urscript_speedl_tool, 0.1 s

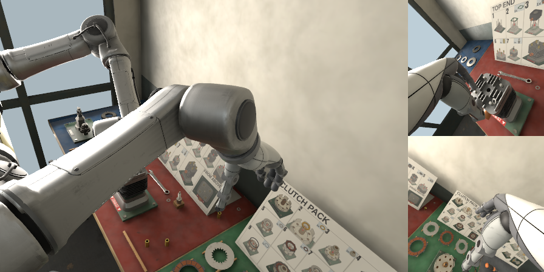R 119 384 379, 0 100 0, 81 0 59, 104, tips 9 -10 133, 25 112 135, 7 113 135, -11 113 131. L -205 664 746, 0 100 3, 11 3 -99, 13, tips 16 -30 122, 18 -72 124, 7 -47 80, -11 -44 71. Base. Camera 1757, 6 58 82, 99 -11 0

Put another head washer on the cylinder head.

speedl(in_tool([0.000, 0.000, 0.000, 0.00, 0.00, 0.00]), a=5) # right
rq_move(0) # right
set_thumb([0.000, 0.000, 0.000]) # right
set_index([0.000, 0.000, 0.000]) # right
set_middle([0.000, 0.000, 0.000]) # right
set_ring([0.000, 0.000, 0.000]) # right
speedl(in_tool([-0.035, -0.073, -0.020, 0.00, 0.00, 0.00]), a=5) # left
rq_move(222) # left
set_thumb([0.000, 0.000, 0.000]) # left
set_index([0.000, 0.000, 0.000]) # left
set_middle([0.000, 0.000, 0.000]) # left
set_ring([0.000, 0.000, 0.000]) # left
set_base([0.000, 0.000, 0.00])
